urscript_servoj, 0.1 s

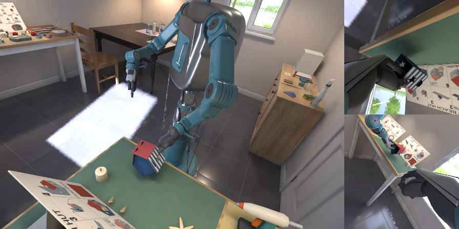R joints 31 24 -57 92 63 -51 -32, 378 1 123, -2 16 -99, 25 96 15, 0, tips 33 78 94, 29 110 121, 5 40 64. L joints 30 61 -111 99 -43 -89 9, 289 479 114, 60 78 19, -60 28 75, 0, tips 15 -41 124, 22 -52 124, 6 -51 125. Torso joints 501. Base. Camera 427 966 687, -26 -76 -59, -96 22 14
servoj([0.5397, 0.4187, -0.9969, 1.6088, 1.0982, -0.8820, -0.5588]) # right
rq_move(255) # right
set_thumb([0.033, 0.078, 0.094]) # right
set_index([0.029, 0.110, 0.121]) # right
set_middle([0.005, 0.040, 0.064]) # right
servoj([0.5174, 1.0608, -1.9308, 1.7313, -0.7531, -1.5614, 0.1618]) # left
rq_move(255) # left
set_thumb([0.015, -0.041, 0.124]) # left
set_index([0.022, -0.052, 0.124]) # left
set_middle([0.006, -0.051, 0.125]) # left
set_torso([0.501])
set_base([0.000, 0.000, 0.0000])

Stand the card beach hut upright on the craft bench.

set_thumb([0.033, 0.078, 0.095]) # right
set_index([0.029, 0.111, 0.121]) # right
servoj([0.4659, 1.0426, -1.9087, 1.6628, -0.8189, -1.5940, 0.3508]) # left
set_thumb([0.017, -0.066, 0.112]) # left
set_index([0.021, -0.041, 0.119]) # left
set_middle([0.005, -0.039, 0.118]) # left
